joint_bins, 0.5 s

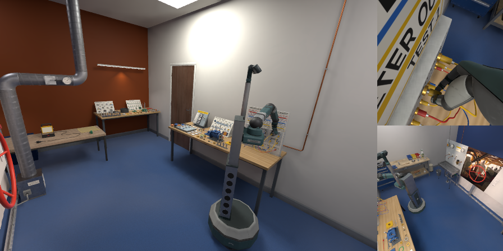R joints -63 62 64 42 111, 349 637 1060, -34 58 -74, 60 -48 -65, 2, tips 14 35 124, 16 58 126, 7 45 63. Torso joints 855. Base. Camera -129 -1583 1711, -28 92 -28, 95 31 5

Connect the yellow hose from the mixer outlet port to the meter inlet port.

128 128 128 128 128 0 128 128 128 128 128 128 128 128 128 128 128 128 128
